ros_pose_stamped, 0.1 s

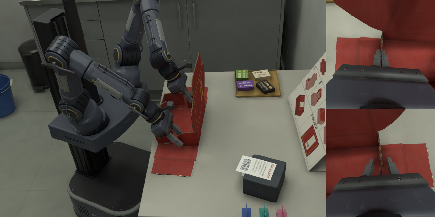R 539 -180 853, 58 19 -79, 32 -95 0, 39. L 477 42 868, 48 14 -87, 29 -96 0, 2. Base. Camera 1131 -1152 1885, -44 66 -61, 87 49 -10
right_pose: {position: {x: 0.5389, y: -0.1800, z: 0.8526}, orientation: {x: -0.935, y: -0.151, z: -0.317, w: 0.053}}
right_gripper: {position: 0.0391}
left_pose: {position: {x: 0.4768, y: 0.0417, z: 0.8685}, orientation: {x: -0.956, y: -0.139, z: -0.256, w: 0.036}}
left_gripper: {position: 0.0017}
base: {forward: 0.0000, left: 0.0000, turn_left: 0.000}

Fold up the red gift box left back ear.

right_pose: {position: {x: 0.5544, y: -0.1734, z: 0.8445}, orientation: {x: -0.934, y: -0.150, z: -0.319, w: 0.053}}
left_pose: {position: {x: 0.4762, y: 0.0439, z: 0.8707}, orientation: {x: -0.959, y: -0.137, z: -0.244, w: 0.035}}
left_gripper: {position: 0.0000}
base: {forward: 0.0001, left: -0.0001, turn_left: 0.000}
